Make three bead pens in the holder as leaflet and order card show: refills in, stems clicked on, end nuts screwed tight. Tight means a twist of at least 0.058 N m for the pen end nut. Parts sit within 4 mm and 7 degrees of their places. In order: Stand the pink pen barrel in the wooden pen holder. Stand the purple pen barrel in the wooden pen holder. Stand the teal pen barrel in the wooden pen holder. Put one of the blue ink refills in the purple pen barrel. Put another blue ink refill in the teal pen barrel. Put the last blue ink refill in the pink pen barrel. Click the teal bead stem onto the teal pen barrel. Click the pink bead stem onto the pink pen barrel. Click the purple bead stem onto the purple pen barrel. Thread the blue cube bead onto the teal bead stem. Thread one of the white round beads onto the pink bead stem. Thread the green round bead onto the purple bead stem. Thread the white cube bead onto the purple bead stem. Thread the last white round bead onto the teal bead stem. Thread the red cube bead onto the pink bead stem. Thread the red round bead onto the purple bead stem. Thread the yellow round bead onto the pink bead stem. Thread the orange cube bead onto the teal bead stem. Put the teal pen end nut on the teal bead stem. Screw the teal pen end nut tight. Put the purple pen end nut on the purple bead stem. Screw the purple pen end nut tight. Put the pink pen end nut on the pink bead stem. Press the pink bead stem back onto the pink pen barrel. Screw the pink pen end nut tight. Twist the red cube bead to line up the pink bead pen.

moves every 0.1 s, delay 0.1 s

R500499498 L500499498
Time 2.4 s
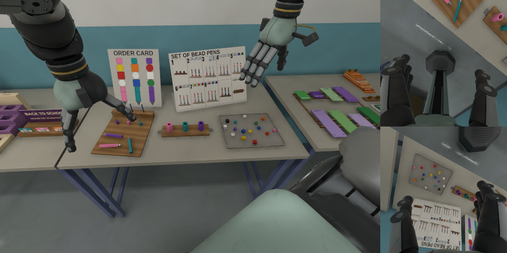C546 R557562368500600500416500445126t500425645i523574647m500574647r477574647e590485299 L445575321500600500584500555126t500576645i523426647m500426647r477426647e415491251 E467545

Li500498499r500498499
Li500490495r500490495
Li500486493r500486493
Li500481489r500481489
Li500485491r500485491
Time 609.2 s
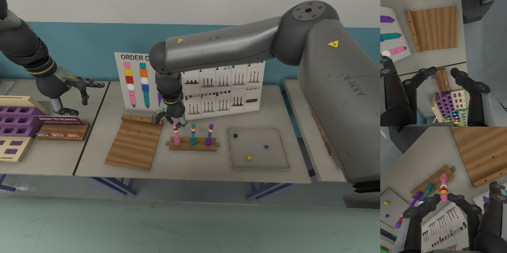C559 R483641338500600500416500554011t500486645i523591638m500514647r477591638e550541320 L410608332500600500467500406027t500523644i523400631m500478646r477398629e367524275 E502559

R501499499500496500500t500501500m500498500
R501499499500494500500t500499500m500501500
R501499499500491501500
R501500499500483501500t500499500m500501500
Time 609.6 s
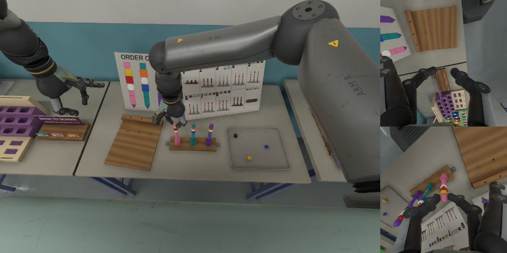C559 R483641338500600500413500550012t500485645i523591638m500515647r477591638e550540320 L410608332500600500467500406027t500523644i523400631m500478646r477398629e367524275 E502559

R501499498500475500500t500499500m500501500e494491498
R500499498500464500500t500497500m500503500
R500498498500454501500t500494500i500504497m500505500r500504498
R501498498500450501500i500507495r500508495e494486497
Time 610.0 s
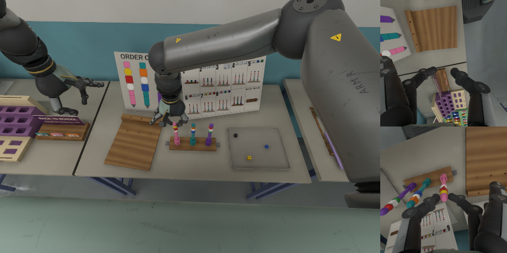C559 R483641338500600500401500514016t500483645i523591638m500517647r477591638e548536319 L409607332500600500467500406027t500523644i523400631m500478646r477398629e367524274 E502559

R502499499501450501500i500509493m500502500r500508494
R501499499501450501500i500507494r500506495e490483495
R501498498500449501500r500504496
R501498499500450501500i500503498r500503498
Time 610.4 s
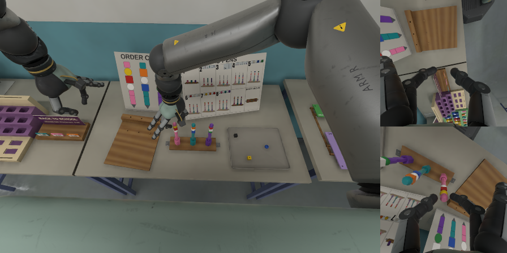C559 R483641338500600500419500441024t500478645i523600632m500520647r477598633e546529318 L410607332500600500467500406027t500523644i523400631m500478646r477398629e367524275 E502559

R501499499500450501500r500504496e495495498
R502499499500449501500i500501499e498501500
R502499498500449501500e499501500
R502499499501450501500e498501500
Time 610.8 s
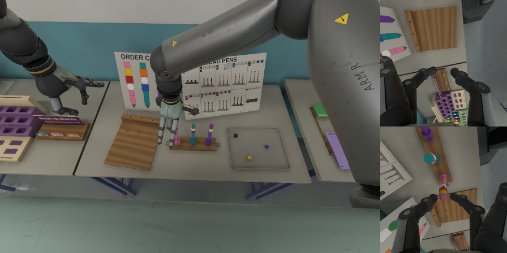C559 R484641338500600500482500402024t500478645i523602629m500520647r477601630e544526317 L410607332500600500467500406027t500523644i523400631m500478646r477398629e367524275 E502559

R501499499501452501500e499501500
R501499498500458500500e498502500
R501499499500466500500
R501499499500480500500
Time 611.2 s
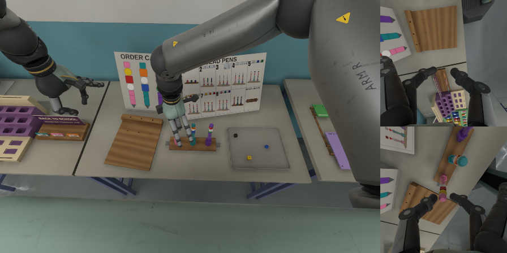C559 R484641338500600500551500414024t500478645i523602629m500520647r477602629e544526316 L410607332500600500467500406027t500523644i523400631m500478646r477398629e367524275 E502559

hold
hold
hold
hold
hold
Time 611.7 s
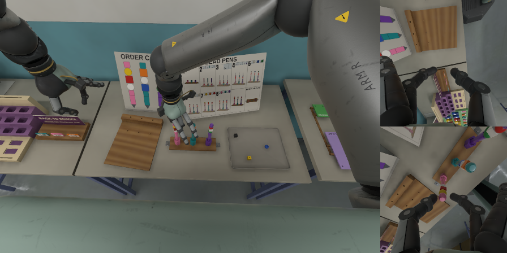C559 R484641338500600500565500424024t500478645i523602629m500520647r477602629e543525316 L410607332500600500467500406027t500523644i523400631m500478646r477398629e367524275 E502559

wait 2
Rt500505499m500495499
Rt500506499m500494499
Rt500506500m500494500
Rt500505500m500495500
Rt500505500m500496500
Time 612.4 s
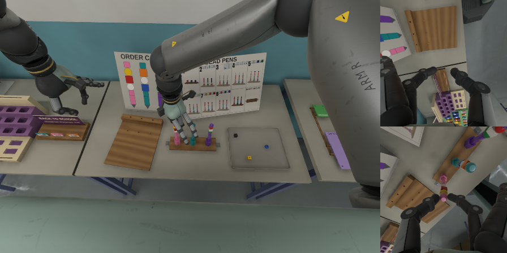C559 R484641338500600500565500424014t500483645i523602629m500515647r477602629e543525316 L410607332500600500467500406027t500523644i523400631m500478646r477398629e367524275 E502559

Rt500502499i500498502m500495498r500498502
Ri500496504r500497503
Rt500504498i500494505m500493497r500495504
R501499499500507500500i500494505m500494498r500494505
R501499499500520500500r500494505
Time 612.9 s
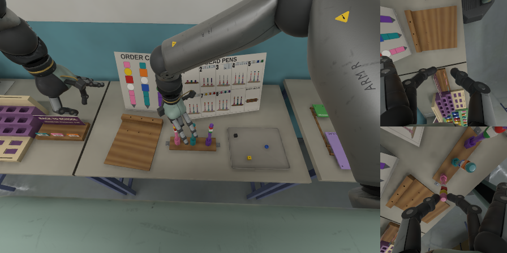C559 R484641338500600500565500424012t500484645i523599632m500514647r477599632e543525316 L410607332500600500467500406027t500523644i523400631m500478646r477398629e367524275 E502559

R501500499500529500500i500496503r500494504
R501500499500532500500
R501499499500532500500
R502500499500532500500
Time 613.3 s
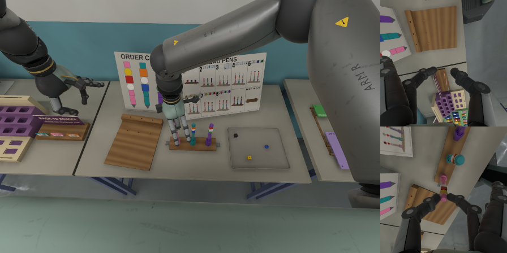C559 R484641338500600500538500407012t500484645i523594636m500514647r477593637e546528317 L410607332500600500467500406027t500523644i523400631m500478646r477398629e367524275 E502559

R502500500500525500500i500498501r500499501
R501500499500512499500
R501499499
hold
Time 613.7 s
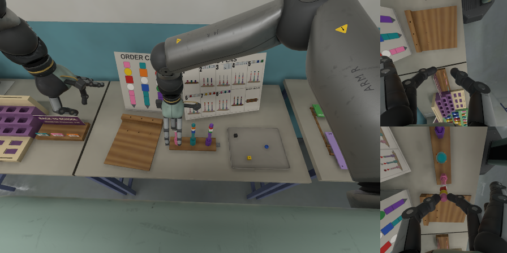C559 R484641338500600500498500400012t500484645i523592638m500514647r477591638e547532319 L409607332500600500467500406027t500523644i523400631m500478646r477398629e367524275 E502559

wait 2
Rt500506498m500492497r500501500
Rt500509497i500498501m500486495r500499501
R501500498500502501500t500514495i500495503m500480491r500496502
R501500498500513500500i500493504m500480491
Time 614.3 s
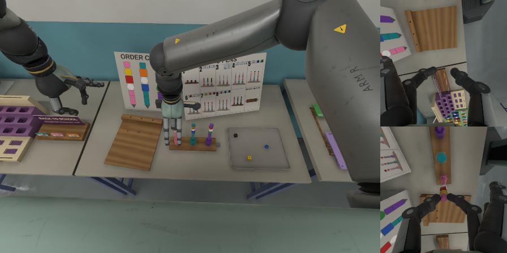C559 R484641338500600500498500400011t500485645i523591638m500514647r477592638e547532318 L410607332500600500467500406027t500523644i523400631m500478646r477398629e367524275 E502559

R502501498500524500500i500493504r500495503
R501501498500529500500i500493504m500480491r500493504
R502501498500530499500t500511496i500494503m500482492r500493504e499507501
R502502498500529499500t500512495i500495502m500480491
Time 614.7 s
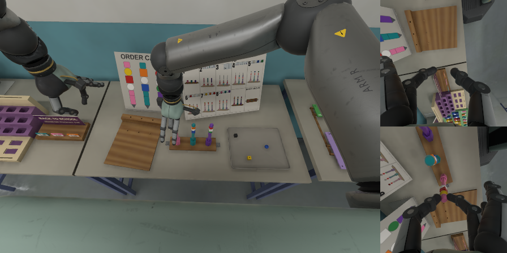C559 R484641338500600500474500404009t500486645i523584642m500513646r477586641e549535319 L410607332500600500467500406027t500523644i523400631m500478646r477398629e367524275 E502559

R501502498500530499500r500497501
R501501499500530500500i500498501r500498501
R501500499500528500500t500508497m500489496r500498501
R501499499500518500500
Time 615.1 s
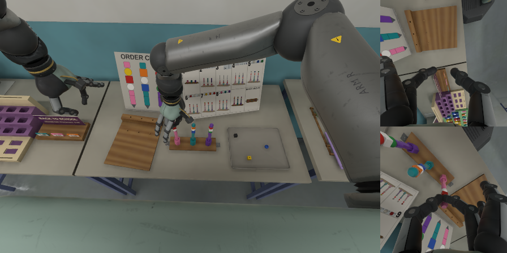C559 R484641338500600500430500428000t500491643i523578645m500504643r477579645e550539320 L410607332500600500467500406027t500523644i523400631m500478646r477398629e367524275 E502559

Rt500499502i500525484m500505504r500524484
Rt500501502m500501503
Rt500502501m500500502
R501499499500500500500t500504500
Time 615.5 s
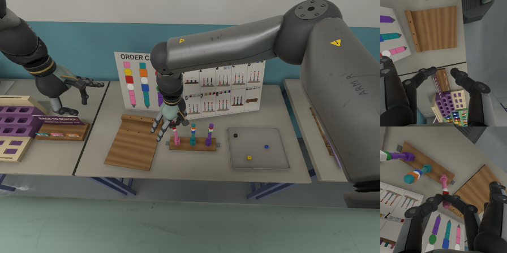C559 R484641338500600500420500441000t500490645i523596634m500506646r477596635e551540320 L410607332500600500467500406027t500523644i523400631m500478646r477398629e367524275 E502559

Rt500502500m500501500
Rt500496500m500505500
Rt500488500m500512500
Rt500485500m500515500
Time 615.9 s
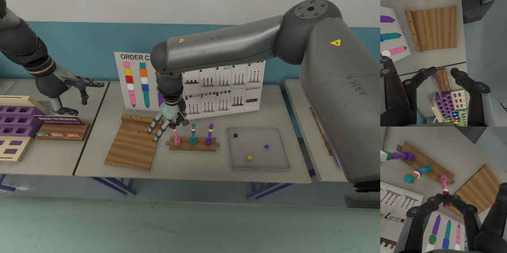C559 R484641338500600500420500441000t500491645i523602629m500508647r477603629e551540320 L410607332500600500467500406027t500523644i523400631m500478646r477398629e367524274 E502559

hold
hold
hold
hold
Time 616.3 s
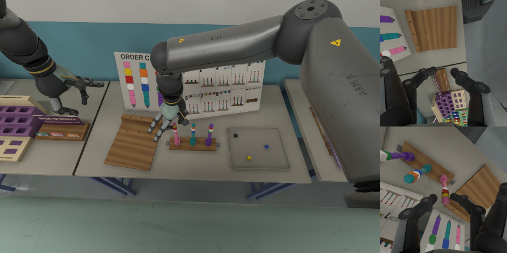C559 R484641338500600500420500441025t500478645i523603629m500521647r477603629e551540320 L410607332500600500467500406027t500523644i523400631m500478646r477398629e367524275 E502559

hold
hold
R501498499
R501496499
R501493499
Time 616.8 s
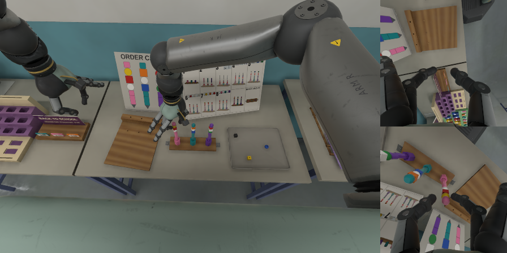C559 R484641338500600500420500441029t500476645i523603629m500523647r477603629e551540320 L410607332500600500467500406027t500523644i523400631m500478646r477398629e367524274 E502559

R501492498
R501493498
R501495499
R502496499
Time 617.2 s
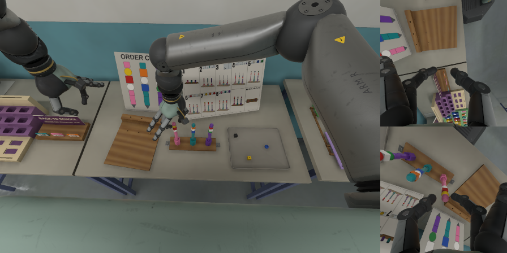C559 R484639337500600500420500440029t500476645i523603629m500523647r477603629e551539320 L410607332500600500467500406027t500523644i523400631m500478646r477398629e367524275 E502559

hold
hold
hold
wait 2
R496495501t500505500m500496500
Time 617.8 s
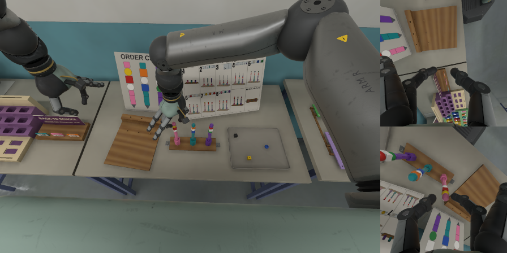C559 R484638338500600500420500441029t500476645i523603629m500523647r477603629e551538320 L410607332500600500467500406027t500523644i523400631m500478646r477398629e367524275 E502559

R493492502t500506500m500494500
R495494501t500506500
Rt500506500m500494500
R501499499t500506500m500494500
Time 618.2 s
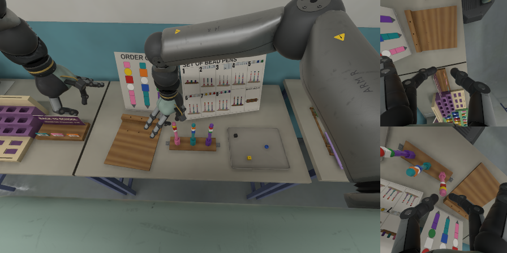C559 R482636338500600500420500441018t500481645i523603629m500517647r477603629e549537320 L410607332500600500467500406027t500523644i523400631m500478646r477398629e367524275 E502559

Rt500506500m500494500
Rt500506500m500494500
Rt500506500m500494500
Rt500506500m500494500
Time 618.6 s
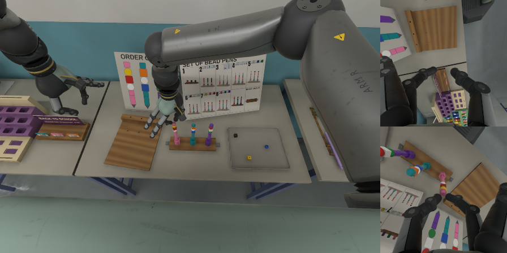C559 R482636338500600500420500441007t500487645i523603629m500511647r477603629e549537320 L410607332500600500467500406027t500523644i523400631m500478646r477398629e367524275 E502559

Rm500497499
Rt500505498i500499501m500493497r500499501
R501501499t500508497i500494505m500488495r500495504
R501503499t500506497m500490496r500494505
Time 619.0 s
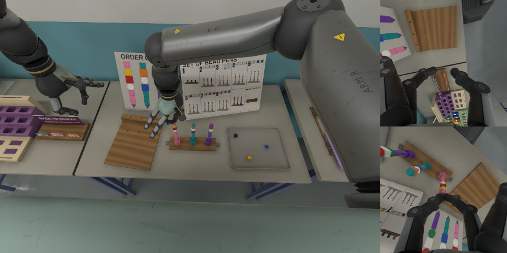C559 R482636339500600500420500441000t500492645i523603629m500507647r477603629e549537320 L410607332500600500467500406027t500523644i523400631m500478646r477398629e367524275 E502559

R501503499t500503498i500494505m500495498r500494505
R501502499i500494505m500495498r500494505
R503502498t500506497i500494504m500491496r500494504
R504502498t500506498i500497502r500496503
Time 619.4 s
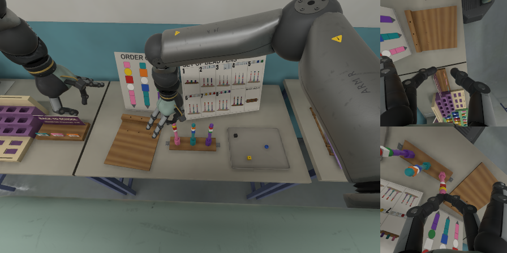C559 R481637339500600500420500441000t500492645i523595636m500506647r477595636e549538320 L410607332500600500467500406027t500523644i523400631m500478646r477398629e367524275 E502559

R505502498r500497502
R505502498i500497502r500497502
R505502498i500497502r500498501
R504502497
